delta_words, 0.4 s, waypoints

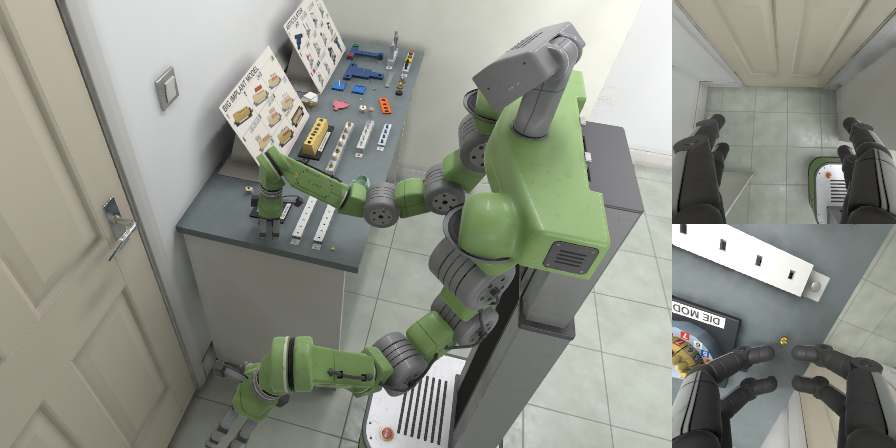R -164 1063 1005, -12 99 -2, 13 0 -99, 15, tips 18 -16 131, 18 15 131, -18 15 131, -18 -15 130. L -153 905 403, -44 89 12, 26 0 97, 126, tips 18 74 147, 18 -74 147, -18 -74 147, -18 74 147. Base. Camera 1085, 2 71 70, 100 -3 0

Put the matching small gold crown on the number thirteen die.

R right 1 down 23 near 1 ccw 1 open 1t500500500i500500500m500500499r500500500 L right 0 B500500500
